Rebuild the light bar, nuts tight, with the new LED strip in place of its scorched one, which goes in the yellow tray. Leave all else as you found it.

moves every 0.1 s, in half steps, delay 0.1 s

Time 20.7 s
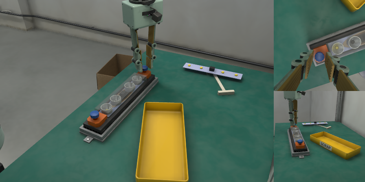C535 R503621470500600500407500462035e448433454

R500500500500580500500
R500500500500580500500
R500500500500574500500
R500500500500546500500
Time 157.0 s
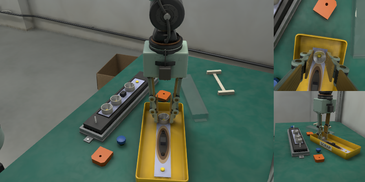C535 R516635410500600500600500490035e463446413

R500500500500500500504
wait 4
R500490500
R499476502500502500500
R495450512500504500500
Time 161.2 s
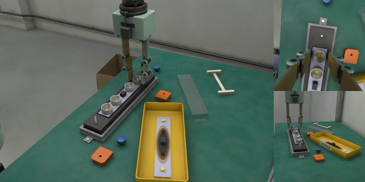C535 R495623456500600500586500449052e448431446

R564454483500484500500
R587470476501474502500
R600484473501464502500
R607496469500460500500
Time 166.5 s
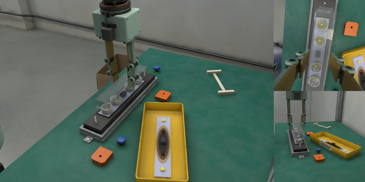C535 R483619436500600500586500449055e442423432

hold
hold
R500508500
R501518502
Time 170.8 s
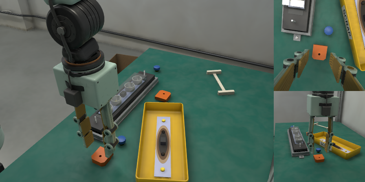C535 R469629373500600500586500449061e442430382

R502550499
R500536500
R498520501
hold
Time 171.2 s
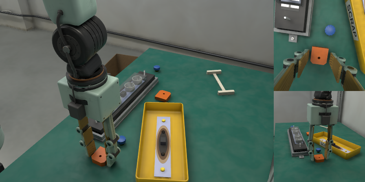C535 R469637373499600500586501449061e448437380

hold
R502500499500500500479
hold
R500500500
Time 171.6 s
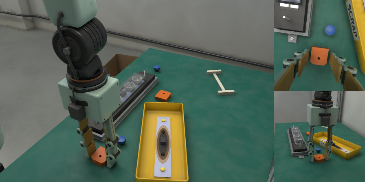C535 R469637373500600500586500449058e448437380

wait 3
R500500500500500500494
hold
hold
R500494500
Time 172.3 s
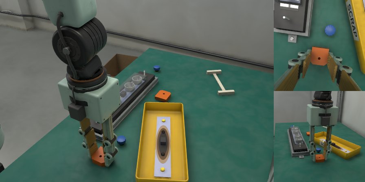C535 R469637373500600500586500449045e448437380

R500484500
R499462502
R498442509
R493426529
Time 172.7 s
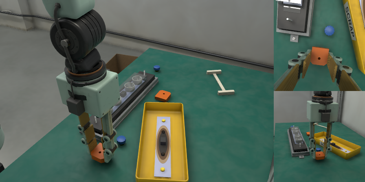C535 R469630374500600500586500449045e443430383

R490424553
R482446579
R480474593
R482496592
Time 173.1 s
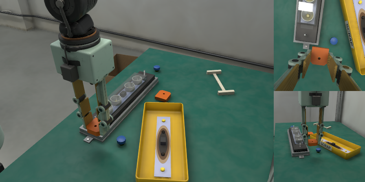C535 R466618389500600499586499449045e435419398

R484504579
R488510555
R492512533
R496508516
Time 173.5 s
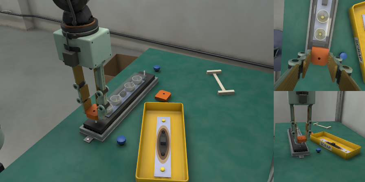C535 R463619402500600499586500449045e436420407

hold
hold
hold
hold
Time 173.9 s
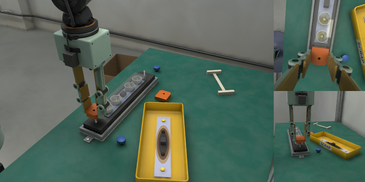C535 R463620402500600500586500449045e437420406

R500504500
R500510500
R501512502
R501510502
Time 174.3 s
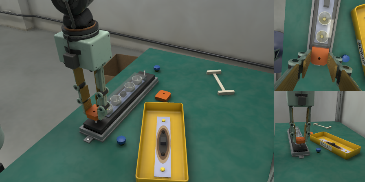C535 R463621402500600500586501449045e438421406

R498510501
R498512501
R500512500
R500510500
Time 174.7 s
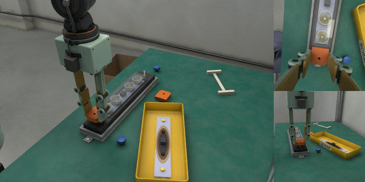C535 R463624403500600500586500449045e441423406

R500510500
R500510500
R500512500
R500512500
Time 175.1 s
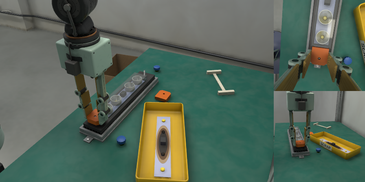C535 R463626403500600500586501449045e443425406

R500510500
R500508500
hold
R500500500
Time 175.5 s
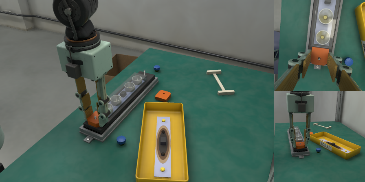C535 R463628403500600500586500449045e445427405

hold
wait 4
R500500500500500500516
hold
hold
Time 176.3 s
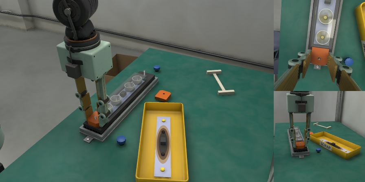C535 R463628403500600500586500449045e445427405

hold
hold
hold
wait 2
R500484500
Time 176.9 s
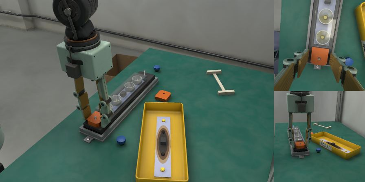C535 R463628403500600500586500449061e445427405

R505466503
R523452516
R547452535
R568466550
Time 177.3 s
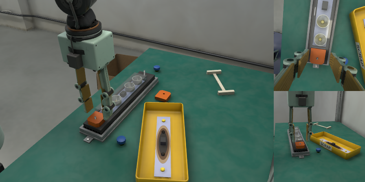C535 R468619406500600500586500449062e438420410

R578480557500500500500
R583492562
R584494564
R585498562
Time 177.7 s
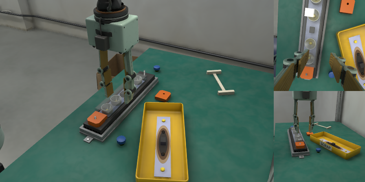C535 R483616418499600499586501449061e440421418

R583502562
R583506562
R583510562
R583518562
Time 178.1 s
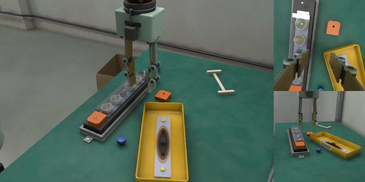C535 R504616433498600499586501449062e448429430

R578524559
R565536549503502495500
R547544535
R528540519
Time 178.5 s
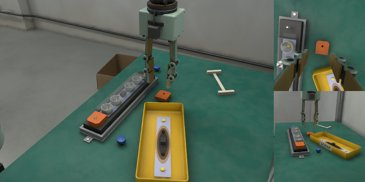C535 R517622442498600499586501448062e455436435

R513530509
R502516501
hold
R499500498
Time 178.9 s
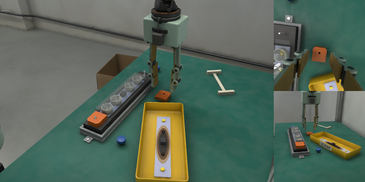C535 R519627444500600500586500448062e459442437

hold
R500504500
R500524500
R501544502
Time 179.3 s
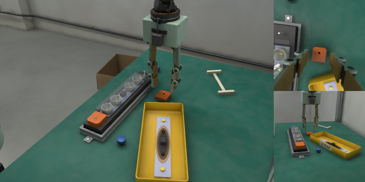C535 R520629444500600500586500448061e460443437

R501548502
R500536500500498500500
R500520500
hold
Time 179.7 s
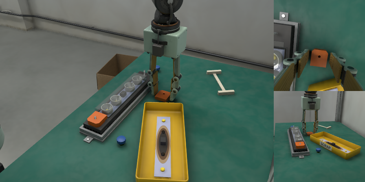C535 R520637444500600500586500449062e465449438

hold
R499500498500500500479
hold
R500500500
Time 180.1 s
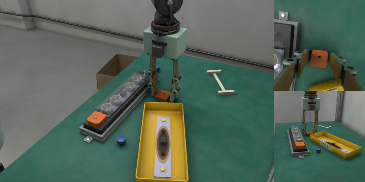C535 R520637444500600500586500449059e465449437

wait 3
R500500500500500500494
hold
hold
R500494500
R500484500
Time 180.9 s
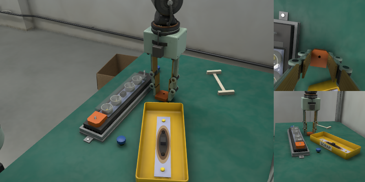C535 R520637444500600500586500449045e465449438

R499462502
R494442508
R482424524
R470424543
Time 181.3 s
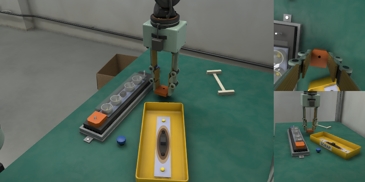C535 R518628446500600500586500449045e457440438

R455446564
R446474577
R448494576
R454504567
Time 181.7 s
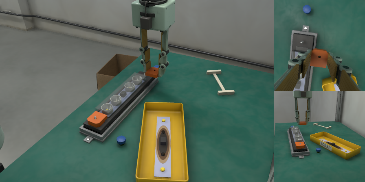C535 R509618460501600499586499449045e448432449

R468510548
R479512529
R491506513
R499502504
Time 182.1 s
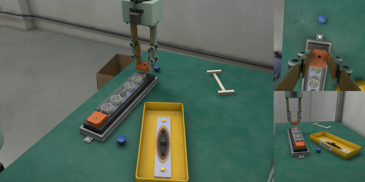C535 R502619469500600499586500449045e447432454

hold
hold
R500502500
R500506500
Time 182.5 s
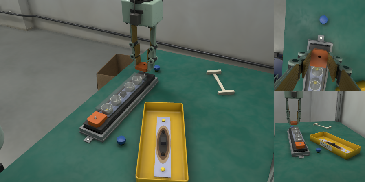C535 R502619469500600500586500449045e447432453

R500510500
R500510500
R500510500
R500512500
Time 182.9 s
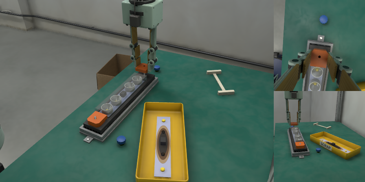C535 R502621469500600500586500449045e448433454

R500512500
R498510501
R500510500
R500510500
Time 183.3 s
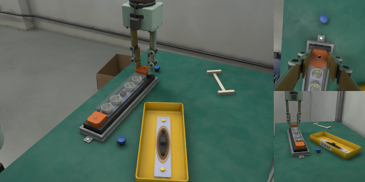C535 R502624469500600500586500449045e450435454

R500512500
R500510500
R500510500
R500512500
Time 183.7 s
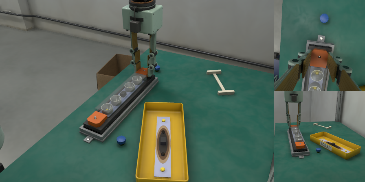C535 R502626469500600500586500449045e451437455

R500510500
hold
hold
R500502500500500500516
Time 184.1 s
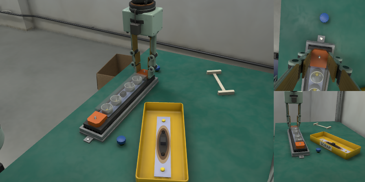C535 R502628469500600500586500449045e452438455

hold
hold
hold
hold
